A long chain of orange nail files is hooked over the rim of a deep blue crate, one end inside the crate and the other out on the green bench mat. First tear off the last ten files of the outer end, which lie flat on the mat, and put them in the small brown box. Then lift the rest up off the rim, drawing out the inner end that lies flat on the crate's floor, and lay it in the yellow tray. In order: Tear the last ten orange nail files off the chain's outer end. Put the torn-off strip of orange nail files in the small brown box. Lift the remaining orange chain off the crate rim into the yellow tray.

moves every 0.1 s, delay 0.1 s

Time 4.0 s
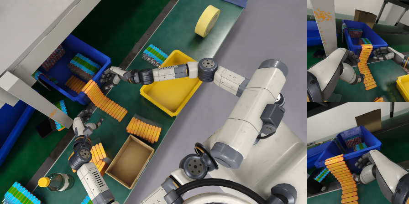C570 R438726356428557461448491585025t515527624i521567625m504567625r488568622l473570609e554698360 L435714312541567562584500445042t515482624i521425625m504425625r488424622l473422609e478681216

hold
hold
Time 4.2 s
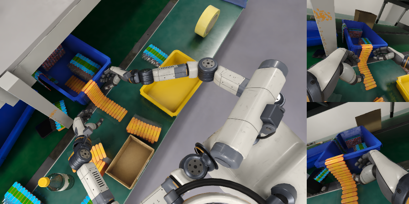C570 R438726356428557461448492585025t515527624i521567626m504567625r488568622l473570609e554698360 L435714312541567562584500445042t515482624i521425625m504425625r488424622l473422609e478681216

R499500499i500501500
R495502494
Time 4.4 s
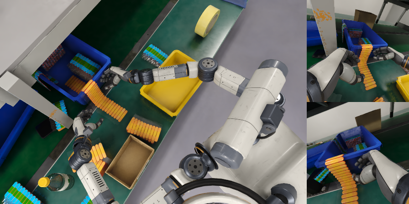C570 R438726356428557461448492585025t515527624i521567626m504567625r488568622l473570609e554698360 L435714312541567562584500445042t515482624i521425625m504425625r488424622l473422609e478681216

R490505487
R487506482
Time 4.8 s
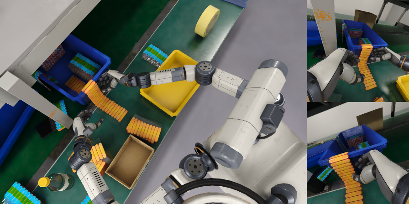C570 R435728351428557461448492585026t515527624i521568626m504567625r488568622l473570609e550699356 L435714312541567562584500445042t515482624i521425625m504425625r488424622l473422609e478681216

R488503485e487495482
R493501491e492494490
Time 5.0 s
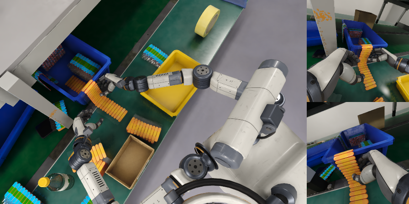C570 R432729347428557461448492585026t515527624i521568626m504567625r488568622l473570609e547699351 L435714312541567562584500445042t515482624i521425625m504425625r488424622l473422609e478681216

Re497497497
hold
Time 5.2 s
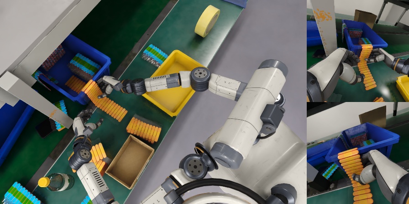C570 R430729345428557461448492585025t515527624i521567626m504567625r488568622l473570609e545697349 L435714312541567562584500445042t515482624i521425625m504425625r488424622l473422609e478681216

hold
R501500499500498500500t500505500i500494500m500496500r500495500l500495500
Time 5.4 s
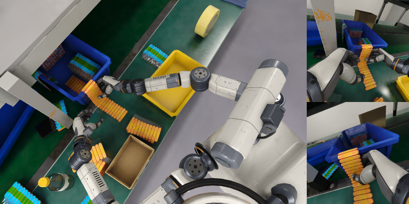C570 R430729345428557461448492585025t515527624i521567626m504567625r488568622l473570609e545697349 L435713312541567562584500445042t515482624i521425625m504425625r488424622l473422609e478681216

R502500498500497500500
R504499497499496500500t500505500i500493499m500496500r500494500l500495500
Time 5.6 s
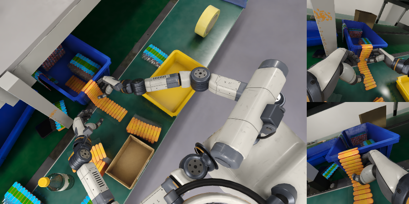C570 R430729345428557460447492584024t515527624i521566626m504567625r488567622l472569609e545697349 L435714312541567562584500445042t515482624i521425625m504425625r488424622l473422609e478681216

R505499497499495499500t500504500i500493499m500496500r500494500l500495500
R505498497499494499500t500504500i500494500m500496500r500494500l500495500
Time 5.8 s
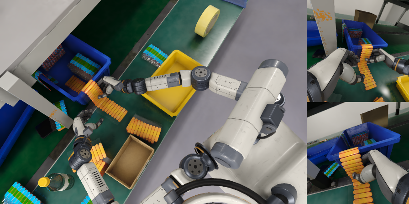C570 R431729344429557458444492583016t515531624i521562626m504563625r488563622l472565609e546697350 L435714312541567562584500445042t515482624i521425625m504425625r488424622l473422609e478681216

R505498496499493499500t500504500m500496500r500494500l500495500
R505499496499494500500t500504500i500495500m500495500r500494500l500495500
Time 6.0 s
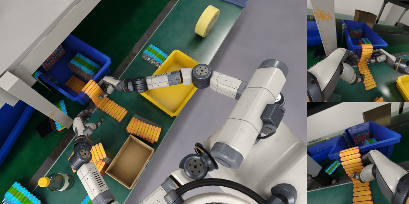C570 R432729343432557455441493580011t515533624i521558625m504561625r488560622l472562609e547696352 L435714312541567562584500445042t515482624i521425625m504425625r488424622l473422609e478681216

R504499497499495500500t500505500i500494500m500495500r500494500l500495500
R503499497499496499500t500505500m500495500r500495500l500495500
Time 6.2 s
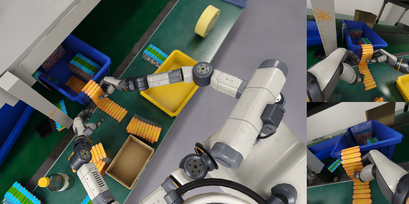C570 R433729342434557452438494578007t515535624i521556626m504559625r488557622l472560609e548695354 L435714312541567562584500445042t515482624i521425625m504425625r488424622l473422609e478681216

R503498497500497499500t500505500m500495500l500495500
R504495497500497499500t500502499m500499500r500497499l500496500
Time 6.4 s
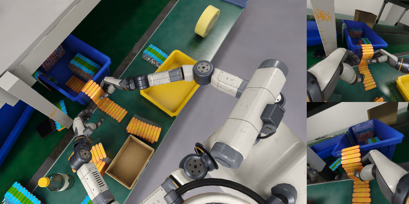C570 R434728341436557448435495575002t515537625i521553626m504556625r487553622l472556609e548694355 L435714312541567562584500445042t515482624i521425625m504425625r488424622l473422609e478681216

R506489496500497499500t501513495i499491496m500498498r500496500l500495500e504497508
R509481494500496498500t503524490i498485494m500495497e508493512
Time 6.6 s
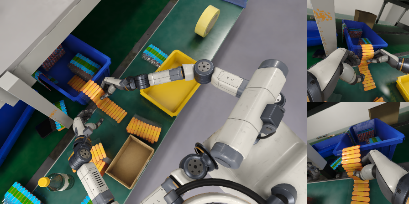C570 R435728341438558447433495574001t515537625i521553626m504554626r487551622l472553609e549693356 L435714312541567562584500445042t515482624i521425625m504425625r488424622l473422609e478681216

R511476492500495498500t504532485i498482492m501492496
R512472492500494498500l501499500
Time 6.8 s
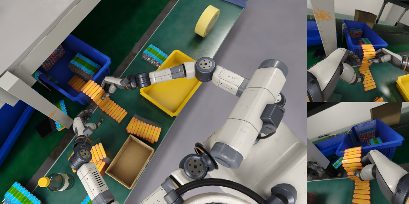C570 R437724339440558446431496572000t514539624i521551626m504555625r487549622l472550609e550692358 L435714312541567562584500445042t515482624i521425625m504425625r488424622l473422609e478681216

R512471491499493498500i499480491m501491496r500499499
R510471492498493499500
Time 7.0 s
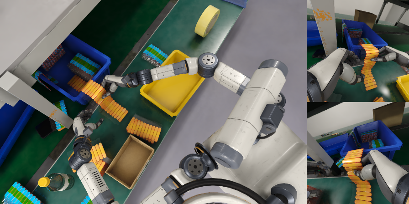C570 R440718338443559443428497569000t514541624i520552626m505555625r487548622l472550609e552688361 L435714312541567562584500445042t515482624i521425625m504425625r488424622l473422609e478681216

R509472493498493500500
R507476495498494500500e505486506
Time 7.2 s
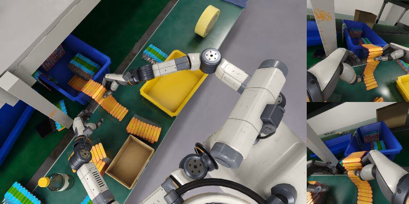C570 R442712336446559439424499565000t514540624i521552626m505554625r487547621l473549609e553684363 L435714312541567562584500445042t515482624i521425625m504425625r488424622l473422609e478681216

R505481496498496500500e503488503
R503490498499498500500
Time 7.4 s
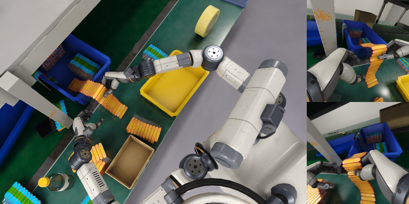C570 R444706334449558436421499562000t514540624i521552626m505554625r487547621l473549609e555681365 L435713312541567562584500445042t515482624i521425625m504425625r488424622l473422609e478681216

hold
hold
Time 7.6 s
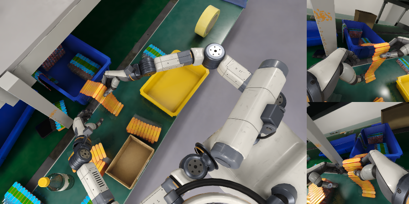C570 R445704334450558435420500561000t514540624i521552626m505554625r487547621l473549609e555679365 L435713312541567562584500445042t515482624i521425625m504425625r488424622l473422609e478681216

hold
hold
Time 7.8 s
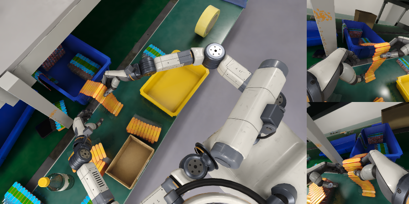C570 R445703334451558435420500560000t514540624i521552626m505554625r487547621l473549609e555679365 L435714312541567562584500445042t515482624i521425625m504425625r488424622l473422609e478681216

hold
L504507504500499499500
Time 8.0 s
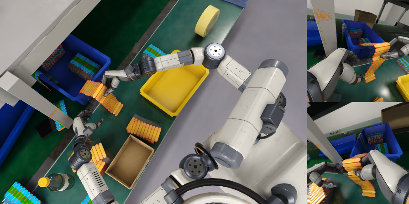C570 R445704334450558435420500560000t514540624i521552626m505554625r487547621l473549609e555679365 L435714312541567562584500445042t515482624i521425625m504425625r488424622l473422609e478681216

L507515509501497499500
L510520514502496499500
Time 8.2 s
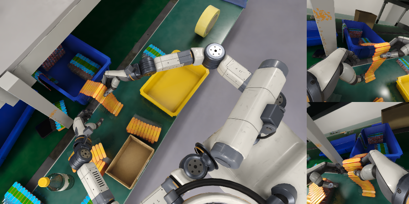C570 R445704334450558435420500560000t514540624i521552626m505554625r487547621l473549609e555679365 L435715312541567563584500446042t515482624i521425625m504425625r488424622l473422609e478681216

L512521518502496499500
L514519522
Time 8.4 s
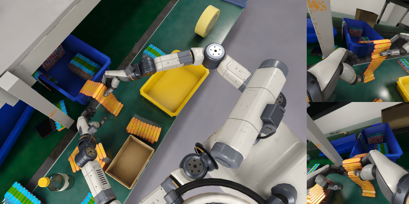C570 R445704334450558435420500560000t514540624i521552626m505554625r487547621l473549609e555679365 L437719315539566565585500448042t515482624i521425625m504425625r488424622l473422609e477681217

L514515523501499499500
L513511521
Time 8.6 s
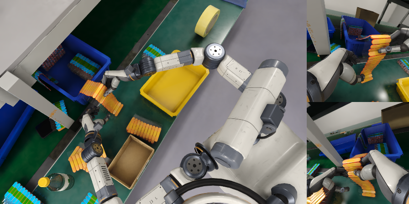C570 R445704334450558435420500561000t514540624i521552626m505554625r487547621l473549609e555679365 L440723320538565566586500450042t515482624i521425625m504425625r488424622l473422609e476681219

L510508516500499500500
L506504509
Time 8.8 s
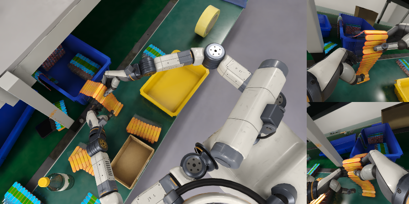C570 R445704334450558435420500561000t514540624i521552626m505554625r487547621l473549609e555679365 L443726325539564567587500450042t515482624i521425625m504425625r488424622l473422609e474682221

L502501503
hold
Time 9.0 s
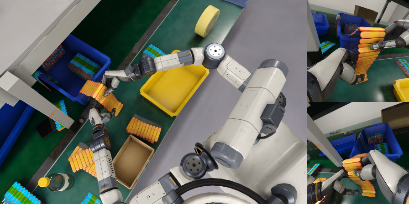C570 R445704334450558435420500560000t514540624i521552626m505554625r487547621l473549609e555679365 L444727327538564567587500450042t515482624i521425625m504425625r488424622l473422609e473682223

hold
hold
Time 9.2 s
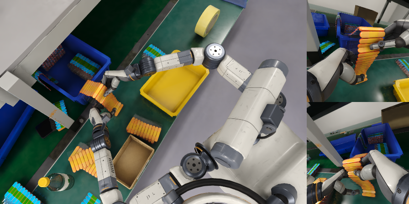C570 R445704334450558435420500560000t514540624i521552626m505554625r487547621l473549609e555679365 L444727327538564567587500451042t515482624i521425625m504425625r488424622l473422609e473682223

hold
L499500500
hold
Rt506528486
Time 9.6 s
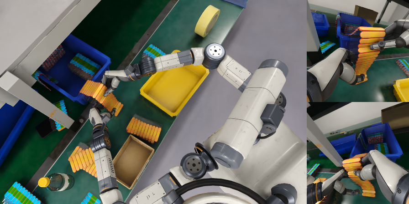C570 R445704334450558435420500560000t514540624i521552626m505554625r487547621l473549609e555679365 L444727327538564567587500451042t515482624i521425625m504425625r488424622l473422609e473682223

hold
hold
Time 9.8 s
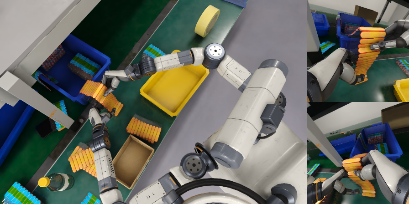C570 R445704334450558435420500560000t514540624i521552626m505554625r487547621l473549609e555679365 L444727327538564567587500451042t515482624i521425625m504425625r488424622l473422609e473682223

Lt500499500i500501500r500501500
Lt500495500i500504500m500504500r500505500l500504500
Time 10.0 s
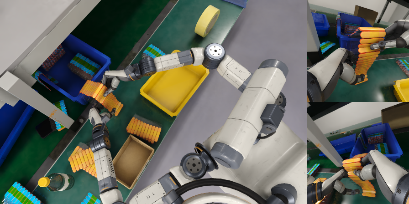C570 R445704334450558435420500560000t515541624i521552626m505554625r487547621l473549609e555679365 L444727327538564567587500451042t515482624i521425625m504425625r488424622l473422609e473682223

hold
L500500499i500504500m500504500r500505500l500504500
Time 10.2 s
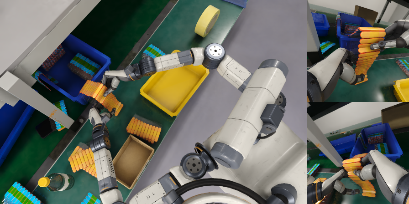C570 R445704334450557435420500560000t515541624i521552626m505554625r487547621l473549609e555679365 L444727327538564567587500451040t515481624i521426625m504426625r488425622l473423609e473682223

Lt500497500i500504500m500504500r500505500l500504500
Lt500497500i500504500m500504500r500505500l500505500
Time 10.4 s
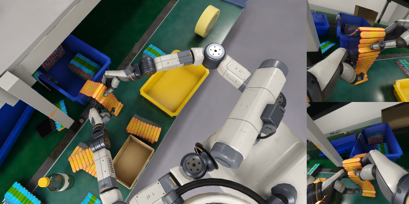C570 R445704334450557435420500560000t515541624i521552626m505554625r487547621l473549609e555679365 L444727327538564567587500451034t515478624i521428625m504428625r488428622l473426609e473682223

Lt500497500i500504500m500504500r500505500l500505500
Lt500497500i500504500m500504500r500505500l500505500
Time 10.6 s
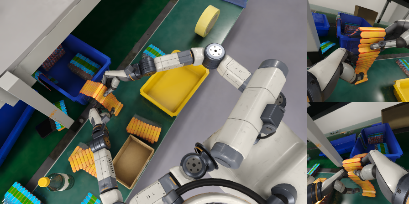C570 R445704334450558435420500560000t515541624i521552626m505554625r487547621l473549609e555679365 L444727327538564567587500451030t515476624i521431625m504431625r488432622l472429609e473682223

Lt500497500i500504500m500504500r500505500l500505500
Lt500497500i500504500m500504500r500505500l500505500
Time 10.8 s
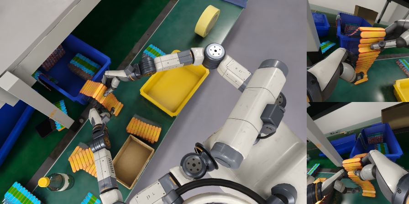C570 R445704334450558435420500560000t515541624i521552626m505554625r487547621l473549609e555679365 L444727327538564567587500451026t515474624i521433625m504434625r488435622l472432609e473682223

Lt500496500i500504500m500504500r500505500l500506500
Lt500496500i500504500m500504500r500505500l500506500
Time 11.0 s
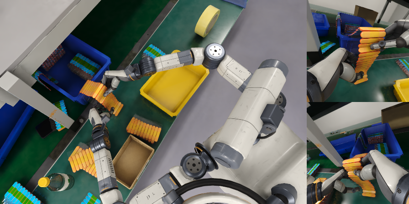C570 R445704334450557435420500560000t515541624i521552626m505554625r487547621l473549609e555679365 L444727327538564567587500451022t515473624i521436625m504436625r488438622l472435609e473682223

Lt499496500i500504500m500504500r500506500l500506500
Lt499496500i500505500m500504500r500506500l500506500
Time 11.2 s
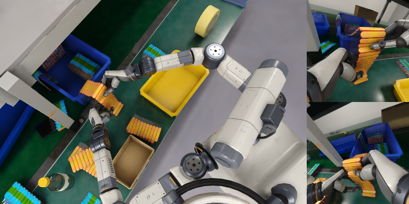C570 R445704334450557435420500560000t515541624i521552626m505554625r487547621l473549609e555679365 L444727327538564567587500451017t516470624i521438625m504438625r488441622l472439609e473682223

Lt500496500i500505500m500504500r500506500l500506500
Lt500496500i500505500m500504500l500505500
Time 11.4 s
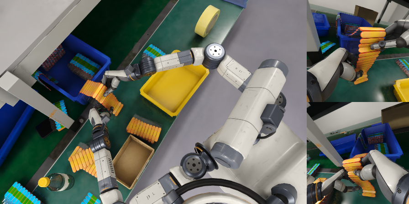C570 R445704334450557435420500560000t515541624i521552626m505554625r487547621l473549609e555679365 L444727327538564567587500451012t515468624i521441625m504441625r488445622l472442609e473682223

Lt500496500i500505500m500504500
Lt500496500i500505500m500504500
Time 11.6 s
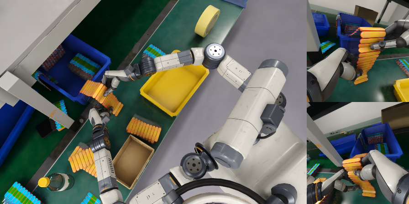C570 R445704334450558435420500560000t515541624i521552626m505554625r487547621l473549609e555679365 L444727327538564567587500451007t515466624i521444625m504443625r488448622l472446610e473682223

Lt500496500i500504500m500505500
Lt500499499i500501499m500499500r500503500l501502500
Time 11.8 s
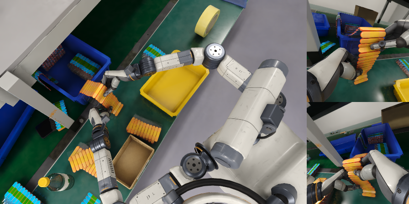C570 R445704334450558435420500560000t515541624i521552626m505554625r487547621l473549609e555679365 L444727327538564567587500451003t515464624i521446626m504446625r488448622l472447609e473682223

Lt501487495i499507496m500502498
Lt503476490i499512494m500504497
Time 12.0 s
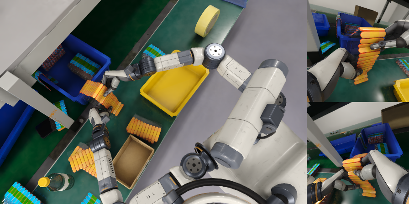C570 R445704334450558435420500560000t515541624i521552626m505554625r487547621l473549609e555679365 L444727327538564567587500451001t515464625i521447626m504447625r488449622l472447610e473682223

Lt504471486i499516493m500507496
Rt505527487m500491495 Lt504473487
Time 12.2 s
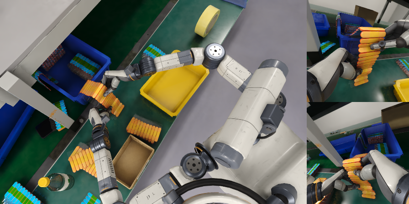C570 R445704334450557435420500560000t515541624i521552626m505554625r487547621l473549609e555679365 L444727327538564567587500451000t515461623i521447625m504447624r487451622l473449610e473682223

Li497517492m501507497r500502499l500501500
Lt502474488
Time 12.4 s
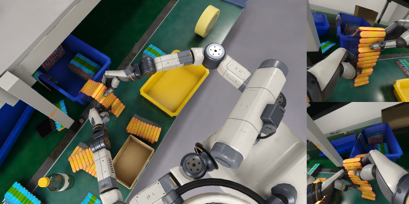C570 R445704334450558435420500561000t515541624i521552626m504554625r487547621l473549609e555679365 L444727327538564567587500451000t516460623i526449625m504447624r487451622l473449609e473682223

hold
Lt503474488i495517492r501505498
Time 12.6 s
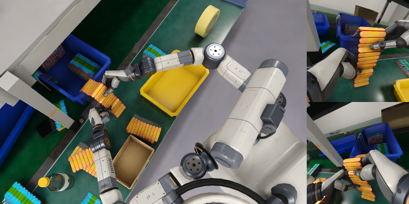C570 R445704334450558435420500561000t515540624i521552626m504554625r487547621l473549609e555679365 L444727327538564567587500451000t515460623i524448625m504447625r487451622l473450610e473682222

Lt503482493i497513494m500505497r501504498
Lt502483493
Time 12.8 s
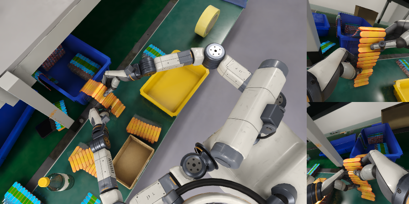C570 R445704334450557435420500561000t515540624i521552626m504554625r487547621l473549609e555679365 L444727327538564567587500451000t515459623i524448625m505447625r487452622l473450609e473682222

L501501501t502481492i495514494r501501499
hold
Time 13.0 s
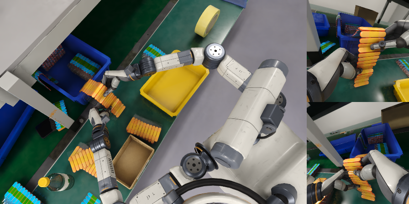C570 R445704334450557435420500561000t515540624i521552626m504554625r487547621l473549609e555679365 L444727327538564567587500451000t516460623i524448625m504447624r487453621l473450609e473682222

Lr500502499
Lm500505497
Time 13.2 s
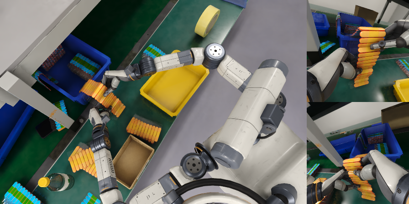C570 R445704334450558435420500561000t515540624i521552626m504554625r487547621l473549609e555679365 L444727327538564567587500451000t515460623i522447626m504447624r488452621l473450609e473682223

hold
Lt503480491i498516493m500506497r501502499
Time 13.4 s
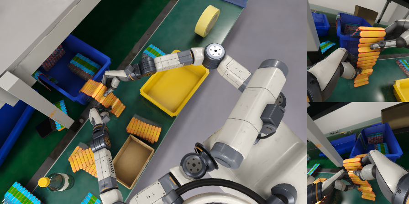C570 R445704334450558435420500561000t515540624i521552626m504554625r487547621l473549609e555679365 L444727327538564567587500451000t515460623i521447626m504447624r487452621l473450609e473682223

Lt503479490
R500498500 Li499517492
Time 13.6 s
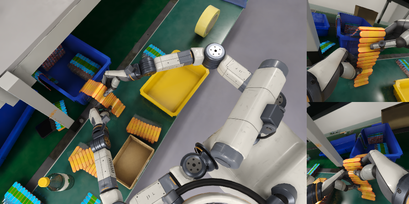C570 R445704334450557435420500561000t515540624i521552626m504554625r487547621l473549609e555679365 L444727327538564567587500451000t515460623i520447626m504447624r487453621l473450609e473682223

R500496501 Lt503478490
R500495502t504527487i498479490m501492496 L500501500r500502499
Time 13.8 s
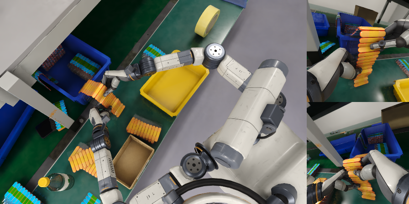C570 R445704334450557435420500560000t515540624i521552626m504554625r487547621l473549609e555679365 L444727327538564567587500451000t515459623i517446626m504448624r488453621l473450609e473682223

R500494502
R500492502 L500502499t503477490i503519492m501506497
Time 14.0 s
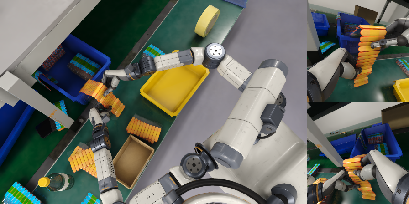C570 R445703334451558435420500560000t515540624i521552626m504554625r487547621l473549609e555679365 L444727327538564567587500451000t515459623i517446625m504448624r488453621l473450609e473682223

R500491502i497482492r501495498 Lt503476489i503520491
R500490502 L500504499
